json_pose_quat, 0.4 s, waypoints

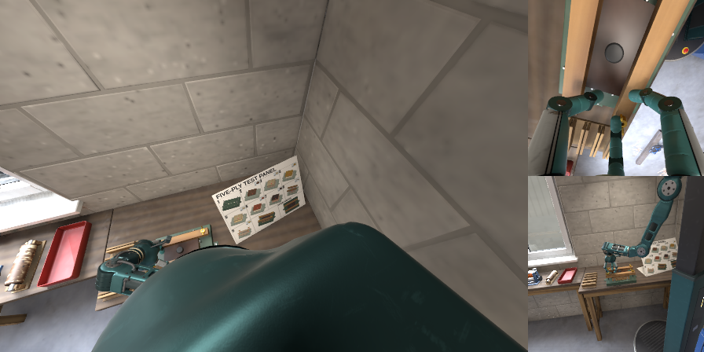R 450 199 109, -1 0 -100, -80 59 0, 45, tips 0 -30 153, 27 15 153, -27 16 152. Base. Camera 83 -47 900, 41 -37 -83, -66 -75 0
{"arm": {"position": [0.450, 0.199, 0.109], "rotation": [0.002, 0.451, -0.893, -0.001], "gripper": 0.045, "thumb": [0.000, -0.030, 0.153], "index": [0.027, 0.015, 0.153], "middle": [-0.027, 0.016, 0.152]}, "base": [0.000, 0.000, 0.000]}

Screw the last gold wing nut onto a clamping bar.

{"arm": {"position": [0.425, 0.206, 0.109], "rotation": [0.003, 0.451, -0.892, 0.000], "gripper": 0.044, "middle": [-0.026, 0.016, 0.152]}}
